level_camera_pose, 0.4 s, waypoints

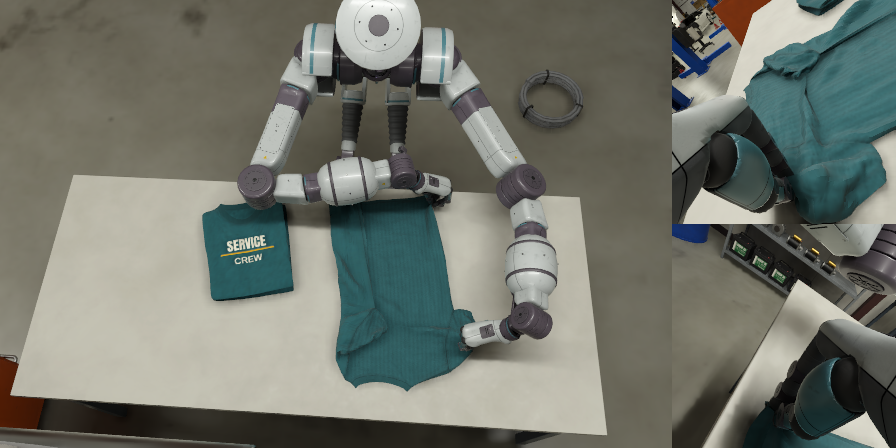R 276 1792 909, 4 100 0, 100 -4 -7, 0, tips 19 48 154, 30 60 154, 6 63 155. L 352 1784 423, -2 100 0, 98 2 18, 0, tips 19 -49 154, 26 -67 155, 5 -61 155. Base. Camera 2638, -3 91 42, 100 3 0
R569948477504600500600496493000t500500500i500500500m500500500 L588946356498600500598502518000t500500500i500500500m500500500 B500500500

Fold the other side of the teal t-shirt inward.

R564943477503600500600497493000t507536485i498480490m501488494 L580938356507600501597492522000t506465484i503523490m502511494
